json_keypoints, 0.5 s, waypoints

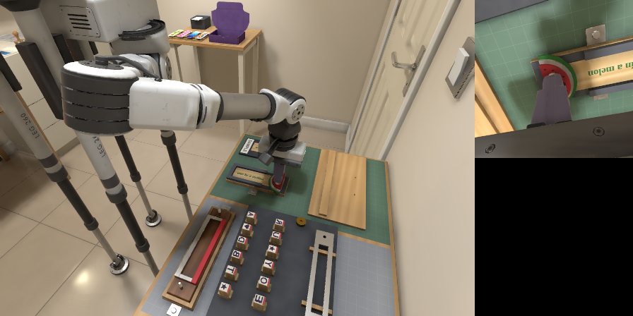R 617 -32 50, 0 1 -100, -100 1 0, 0. Base. Camera 699 -534 563, -28 70 -66, 94 35 -3
{"arm": {"points": [617.2, -32.3, 169.8, 626.6, -31.7, 49.8, 606.6, -31.6, 49.9]}, "base": [0.0, 0.0, 0.000]}

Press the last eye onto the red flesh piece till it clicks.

{"arm": {"points": [618.7, -33.1, 256.1, 648.1, -32.3, 136.0, 588.1, -32.0, 136.3]}, "base": [0.2, 0.0, 0.000]}
